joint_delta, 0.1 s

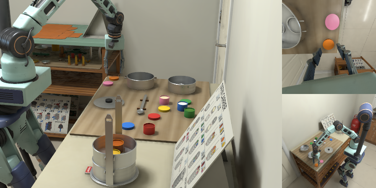R joints -52 44 9 88 0 44 132, 308 509 913, -5 12 -99, -96 -29 1, 63. Torso joints 387. Base. Camera 748 -1457 1552, -14 92 -36, 99 16 2

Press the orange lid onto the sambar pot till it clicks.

R500519500504497475500500 B500500500
